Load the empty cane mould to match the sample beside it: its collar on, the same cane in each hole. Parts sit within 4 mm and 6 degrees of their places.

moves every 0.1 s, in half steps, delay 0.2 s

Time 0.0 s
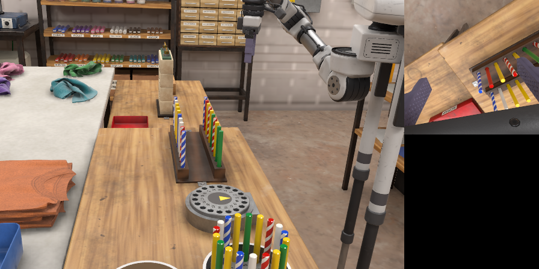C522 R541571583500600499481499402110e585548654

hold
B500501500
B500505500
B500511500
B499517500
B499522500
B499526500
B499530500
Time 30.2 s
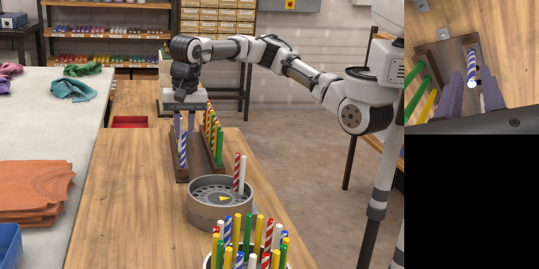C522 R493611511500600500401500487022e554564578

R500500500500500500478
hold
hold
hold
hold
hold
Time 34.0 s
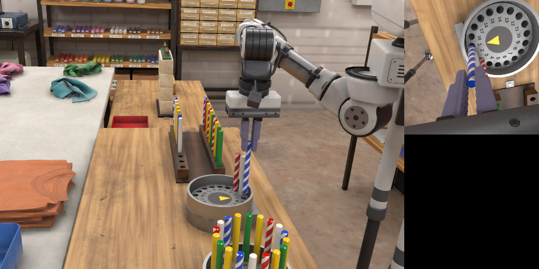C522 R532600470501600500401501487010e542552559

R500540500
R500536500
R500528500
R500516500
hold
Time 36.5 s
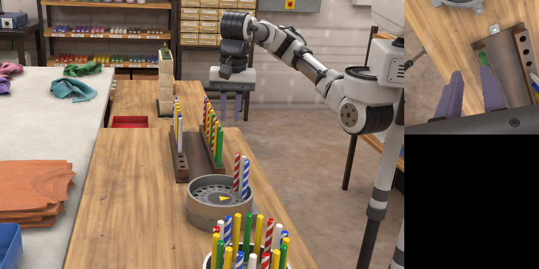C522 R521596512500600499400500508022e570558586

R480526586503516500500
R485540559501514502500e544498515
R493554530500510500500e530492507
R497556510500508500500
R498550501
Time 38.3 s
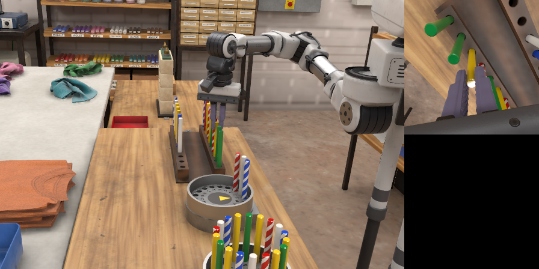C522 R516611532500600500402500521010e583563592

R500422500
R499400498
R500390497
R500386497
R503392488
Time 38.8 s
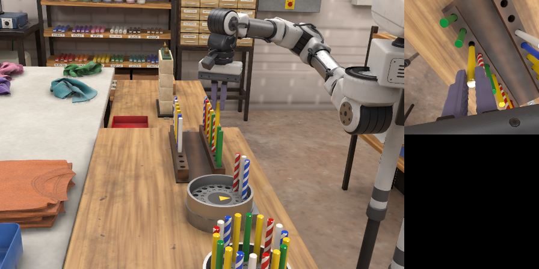C522 R516591532500600500402500522010e583554589

R509404466
R514422436
R519444413
R523460397e459462456
R525468393500500500500e442478456
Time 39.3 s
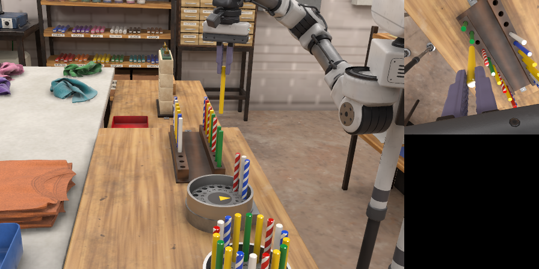C522 R519567519500600500402500521010e578540580

R523472392e428494454
R525478393e431490449
R525486391e431492442
R525494391e426500436
R525504393e429502433
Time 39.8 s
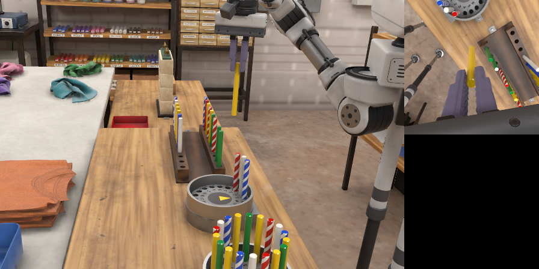C522 R526560491500600500402500522010e561536566

R523516397e434506432
R519532413e441514442
R513548438e459518463
R507566467498500501500e476522488
R503582488
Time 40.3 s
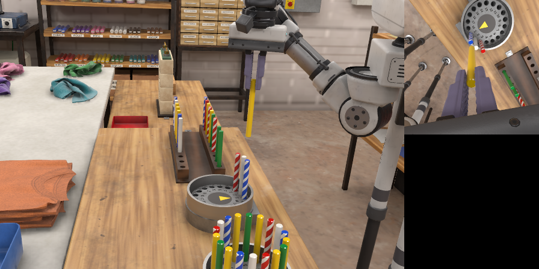C522 R531567466500600500402500522010e545538550

R500598497
R498608501500500500500
R498602501
R498580501
R500550500
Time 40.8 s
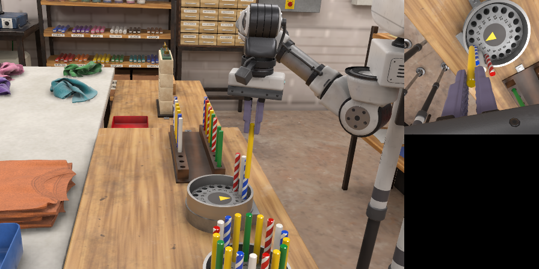C522 R532592465500600500402500522010e541547554

R501522502
hold
hold
hold
hold
R499504498
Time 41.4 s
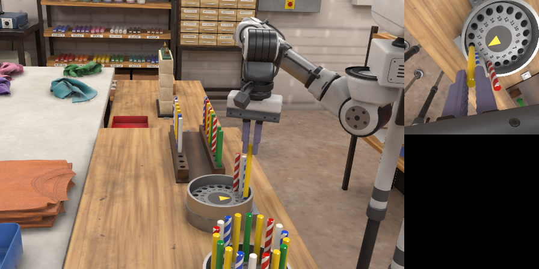C522 R532599465500600500402500521010e540550555

R499510498
R500520500
R498528501
R498536501
R500540500
R500536500
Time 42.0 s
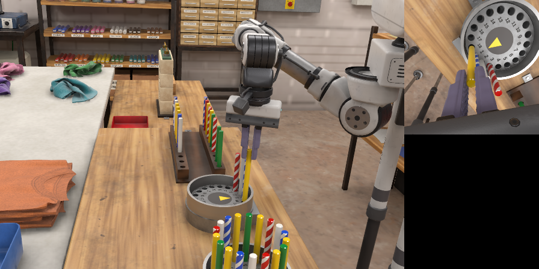C522 R532604465500600500402500522010e539552555

R500528500
R500516500
hold
hold
R500502500500500500512
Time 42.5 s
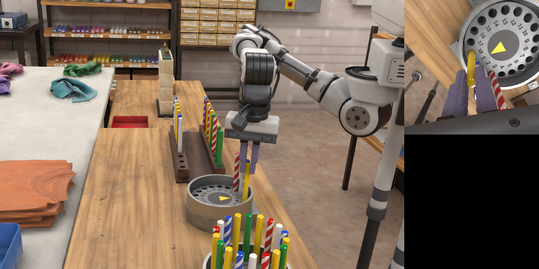C522 R532611465500600500402500521010e538554555

hold
hold
hold
R500488500
R500470500
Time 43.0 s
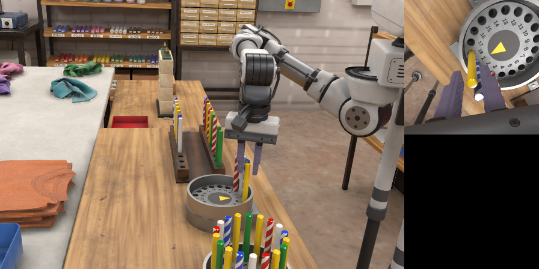C522 R532611465500600500402500521022e538554555

R500458503500502500500
R499458508500506500500
R493464528500510500500
R485472556500512500500
R479482581500514500500
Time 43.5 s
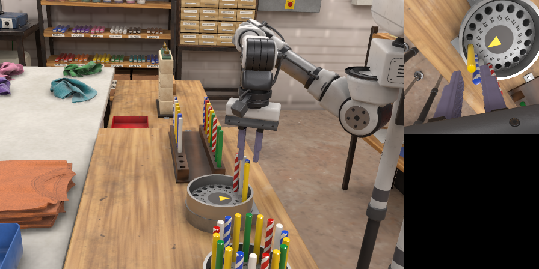C522 R531602467500600500403500525022e541551557

R474488598500514500500
R471494605502516499500
R473500606502516499500
R474508605500516500500
R473512606500514500500
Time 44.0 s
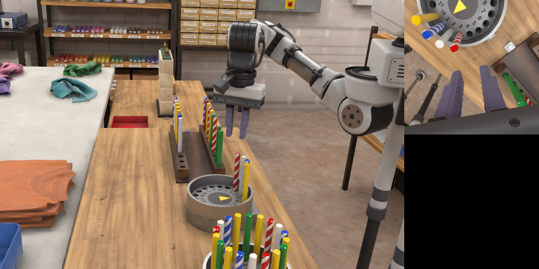C522 R523599495500600500408500540022e556556576

R476516594502514499500
R480520573502516499500
R488526547501514502500
R496532521501510502500
R498536504500508500500
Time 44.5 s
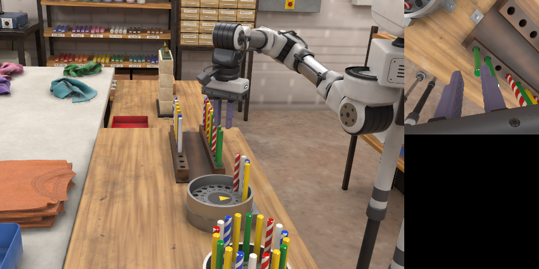C522 R518604514500600500414500551022e569563587

R499536498e495522504
R500528500
R500514500
hold
hold
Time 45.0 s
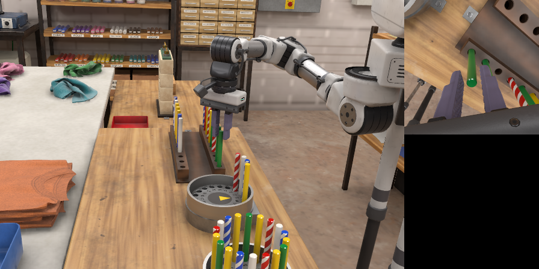C522 R518611515500600500416500554022e569567588

hold
hold
hold
R500500500500500500478
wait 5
R500494500
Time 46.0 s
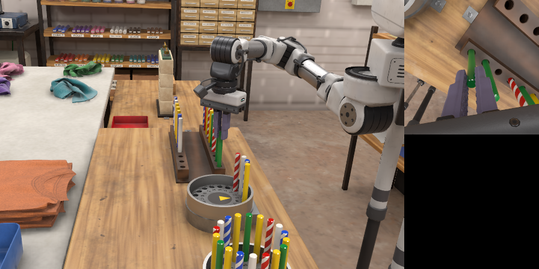C522 R518611515500600500416500554010e569567588

R500470500
R502444499
R502426493
R502420483
R509422458
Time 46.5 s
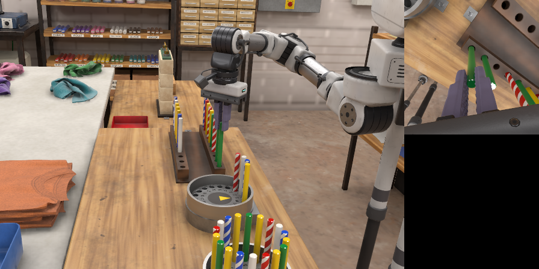C522 R518601514500600500416500554010e570562587

R514426432
R518430414
R520436407
R520442404
R519448403e448464431
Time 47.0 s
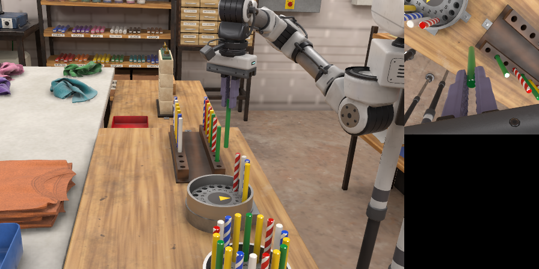C522 R523580494500600500416500554010e561547574

R519456403e440480428
R519468406e436492426
R520480407e439496423
R520494410e452492426
R514510429e459504443
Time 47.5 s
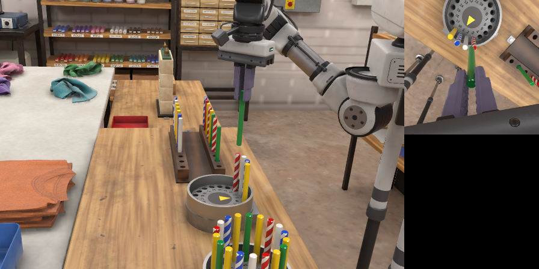C522 R528571469500600500416500554010e546541555

R509528453e462524463
R503550478498500501500e470536487
R500568493
R500580500
R501586502
